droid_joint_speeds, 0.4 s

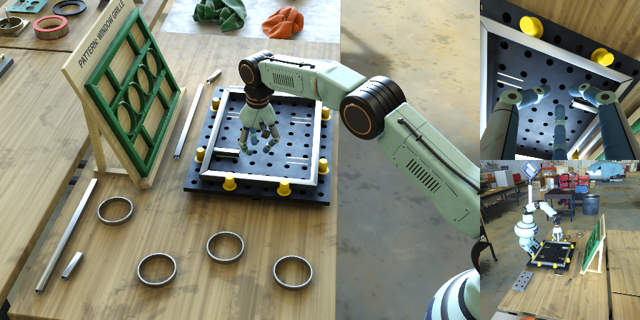R joints 40 55 46 6 72 -32, 507 -434 120, 0 0 -100, 99 -16 0, 34, tips 0 -25 146, 21 12 146, -21 12 146. Torso joints 271. Base. Camera 377 711 1098, 11 -74 -67, -99 -15 -1

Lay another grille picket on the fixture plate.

[0.00, 0.01, -0.01, 0.00, 0.01, 0.00, 0.76, 0.000, 0.000, 0.000, 0.000, 0.000, 0.000, 0.000, 0.000, 0.000, 0.000, -0.017, 0.047, 0.001]
